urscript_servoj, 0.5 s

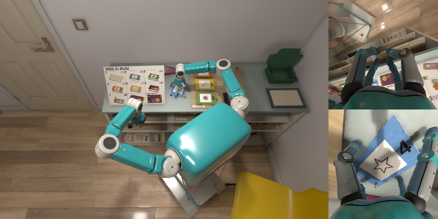R joints 80 48 -80 84 89 -79 18, 527 -217 15, 0 -1 -100, 82 57 -1, 118, tips 0 -66 123, 93 0 111, 0 65 124, -89 0 114. L joints -64 146 78 114 -66 75 137, 376 233 162, -1 0 -100, 25 97 0, 22, tips 0 18 123, 18 0 123, 0 -18 123, -18 0 123. Torso joints 372. Base. Camera -201 444 1327, 42 -29 -86, -59 -81 -1
servoj([1.3941, 0.8365, -1.3914, 1.4673, 1.5464, -1.3821, 0.3068]) # right
rq_move(17) # right
set_thumb([0.000, -0.066, 0.123]) # right
set_index([0.093, 0.000, 0.111]) # right
set_middle([0.000, 0.065, 0.124]) # right
set_ring([-0.089, 0.000, 0.114]) # right
servoj([-1.1137, 2.5523, 1.3550, 1.9976, -1.1458, 1.3020, 2.3872]) # left
rq_move(210) # left
set_thumb([0.000, 0.018, 0.123]) # left
set_index([0.018, 0.000, 0.123]) # left
set_middle([0.000, -0.018, 0.123]) # left
set_ring([-0.018, 0.000, 0.123]) # left
set_torso([0.372])
set_base([0.000, 0.000, 0.0000])

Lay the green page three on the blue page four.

servoj([1.4143, 0.8942, -1.3765, 1.5471, 1.5714, -1.4124, 0.2176]) # right
rq_move(30) # right
set_thumb([0.000, -0.061, 0.124]) # right
set_index([0.096, 0.000, 0.108]) # right
set_middle([0.000, 0.060, 0.125]) # right
set_ring([-0.096, 0.000, 0.108]) # right
servoj([-1.1259, 2.5592, 1.3471, 1.9987, -1.1567, 1.2878, 2.3899]) # left
set_middle([0.000, -0.017, 0.123]) # left
set_torso([0.378])
set_base([0.000, 0.000, 0.0001])
